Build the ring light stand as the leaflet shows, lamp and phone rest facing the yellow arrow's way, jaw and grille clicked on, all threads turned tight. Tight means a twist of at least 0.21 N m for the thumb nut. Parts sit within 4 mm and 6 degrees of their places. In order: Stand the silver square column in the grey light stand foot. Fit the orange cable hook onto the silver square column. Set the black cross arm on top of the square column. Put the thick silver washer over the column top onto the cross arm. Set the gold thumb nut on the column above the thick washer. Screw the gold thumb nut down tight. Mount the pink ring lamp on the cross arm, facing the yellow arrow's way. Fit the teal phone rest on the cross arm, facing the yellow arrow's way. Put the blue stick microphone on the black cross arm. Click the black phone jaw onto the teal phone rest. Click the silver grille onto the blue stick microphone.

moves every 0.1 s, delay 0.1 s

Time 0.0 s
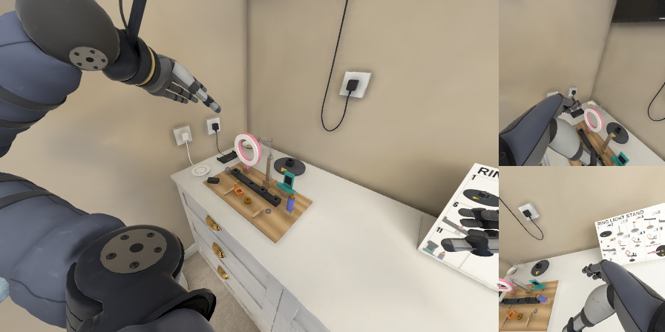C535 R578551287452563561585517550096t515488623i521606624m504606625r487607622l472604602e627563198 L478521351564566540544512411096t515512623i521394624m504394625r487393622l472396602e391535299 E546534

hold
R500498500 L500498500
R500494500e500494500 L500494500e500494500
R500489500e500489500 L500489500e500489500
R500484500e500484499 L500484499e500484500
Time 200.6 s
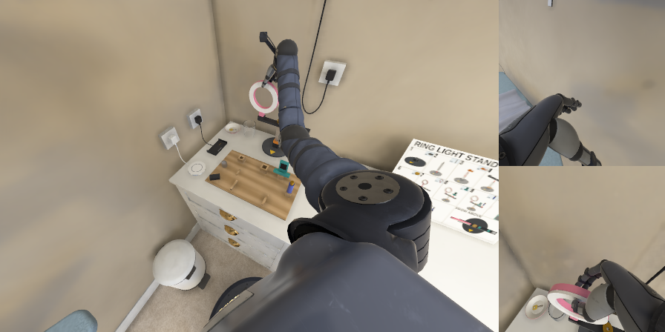C550 R522585452454586524550502587021t515527625i524563626m506563625r490542556l478542551e536584350 L346569220465561571589500545096t515512623i521394624m504394625r487393622l472396602e421540125 E458549

Rt500495500r500499504
Rr501497505l501498505
Rr500499506l500499504
Ri500501500l500500503
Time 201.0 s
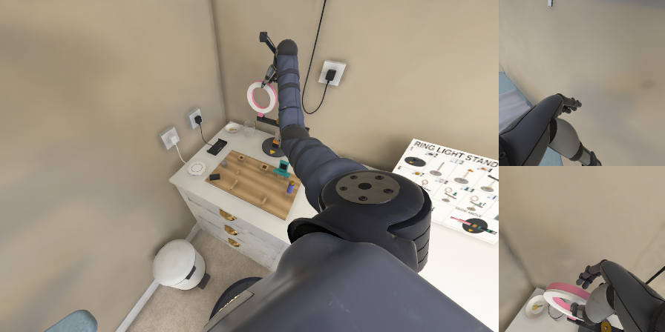C550 R522585452454586524550502587034t515522625i524570626m506571625r490541560l478540554e536584350 L346569220465561571589500545096t515512623i521394624m504394625r487393622l472396602e421540125 E458549

R501496499r500501503l500500502
R503490498t500502500i500498500m500499500r500500503l501499503
R507480494t500506500i500494500m500495500
R510469488
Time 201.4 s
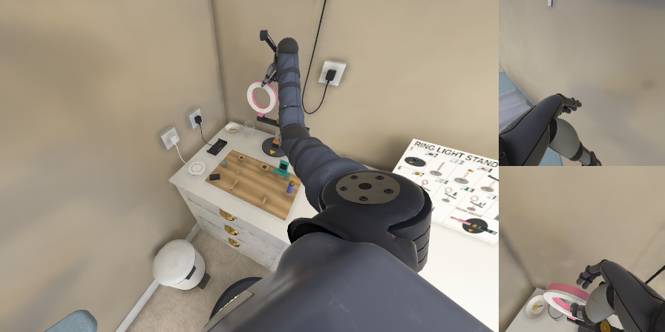C550 R522583452454586524550502587034t515522625i524571626m506571625r490540565l478540558e536584350 L346569220465561571589500545096t515512623i521394624m504394625r487393622l472396602e421540125 E458549

R514471476t500505500i500495500m500495500
R517483461500500499500t500504499i500497499m500498499r500500499
R519494453t500510497i499494498m500495498r500500497l500500498
R520499451499499499500t500501500i499500500m500499500r500501500l501500500
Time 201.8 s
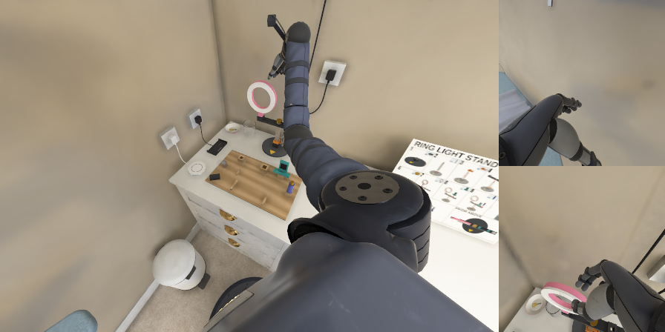C550 R528572441455586525550501586021t515529624i524564625m506565625r490540566l479539559e539586349 L346569220465561571589500545096t515512623i521394624m504394625r487393622l472396602e421540125 E458549

R519508452i500502501r500500501l500500501
R517518455
R516528459499499499500
R514535463
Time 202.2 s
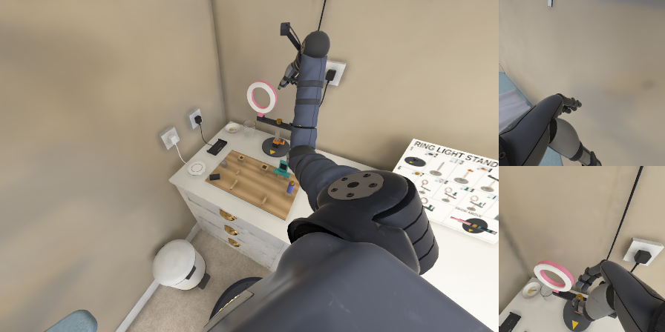C550 R536575420456586525550501587019t515530624i523564626m506564625r490540566l478539560e544600341 L346569220465561571589500545096t515512623i521394624m504394625r487393622l472396602e421540125 E458549

R513540466498499499500
R513542468
R513542469499499499500e507533459
R512542470e507530456
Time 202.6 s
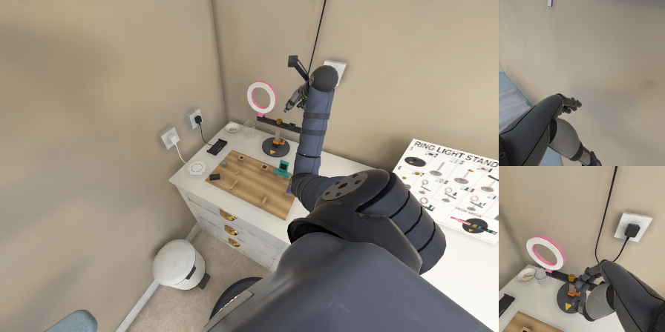C550 R542592405456587524549501587019t515530624i524564626m506564625r490540566l478539560e547616326 L346569220465561571589500545096t515512623i521394624m504394625r487393622l472396602e421540125 E458549

R511543470
R511543471499500499500
R512542471e504520449
R512542471500499499500e519516443
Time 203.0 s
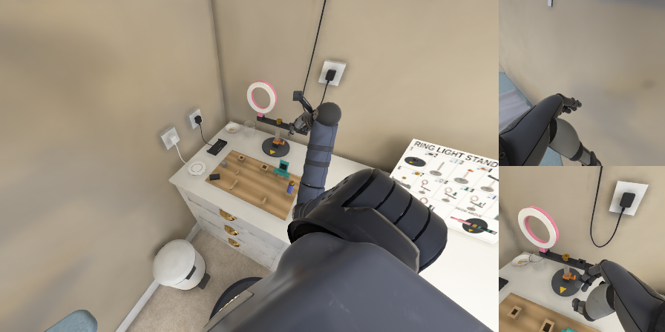C550 R548611391457587523549501587019t515530624i524564626m506564625r490540566l478539560e548628306 L346569220465561571589500545096t515512623i521394624m504394625r487393622l472396602e421540125 E458549

R509542474500499499500e532509442
R506540479e537501447
R501533488e531496462
R496522497e522495481
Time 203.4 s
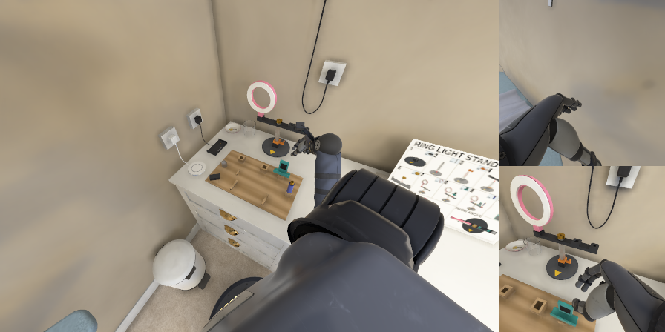C550 R551627381458588523548500588019t515530624i524564626m506564625r490540566l478539560e560632281 L346569220465561571589500545096t515512623i521394624m504394625r487393622l472396602e421540125 E458549

R495512502e513496494
hold
hold
hold
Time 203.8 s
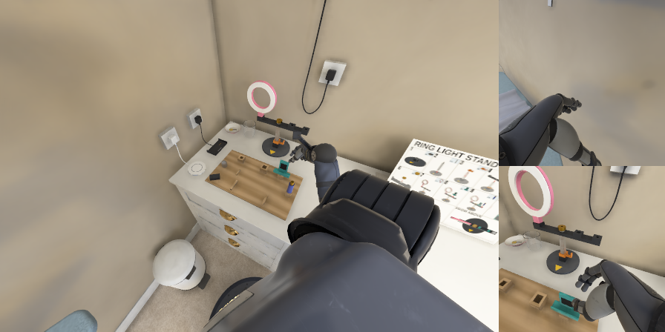C550 R550635379458588522548500588019t515530624i524564626m506564625r490540566l478539560e567630276 L346569220465561571589500545096t515512623i521394624m504394625r487393622l472396602e421540125 E458549

hold
hold
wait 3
R501500500
hold
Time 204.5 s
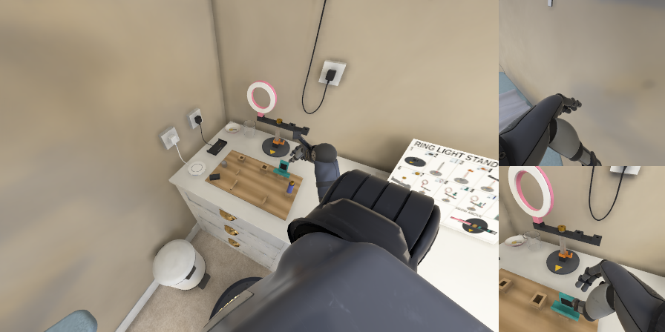C550 R550635379458588522548500588019t515530624i524564626m506564625r490540566l478539560e567630276 L346569220465561571589500545096t515512623i521394624m504394625r487393622l472396602e421540125 E458549

hold
R500501501t500501500i500498500
R498505502500500499500t500503500m500499500e503499499
R495509503t500509498i500495499m500496499r500500498l501500498e506498498
R493515504t500502500i500498500m500499500r500500499l501500500e506498497
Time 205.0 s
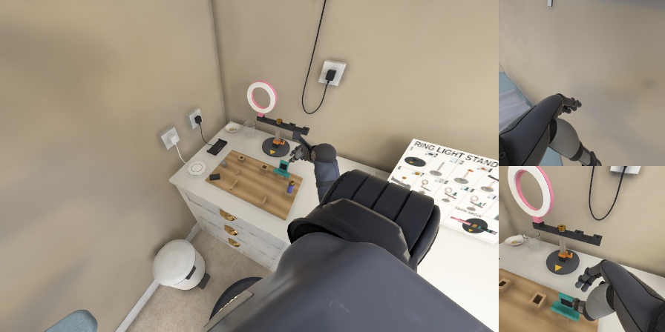C550 R550636380459588523548500588017t515531624i524563626m506564625r490540566l478539560e567630276 L346569220465561571589500545096t515512623i521394624m504394625r487393622l472396602e421540125 E458549

R492519505t500508498i499495499m500496499r500500498l500500498e501500497
R492518505t500497501i500501500m500500501r500500501l500500501e497501498
R492515504e501500499
R494511503e506498499
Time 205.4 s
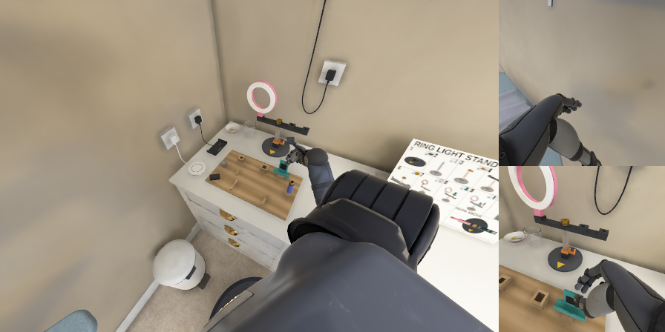C550 R547643382459588522548500588007t515537623i523559625m506561624r490540565l479539558e568630275 L346569220465561571589500545096t515512623i521394624m504394625r487393622l472396602e421540125 E458549

R496509502e507498499
R498505501e504499499
Re501500500
hold
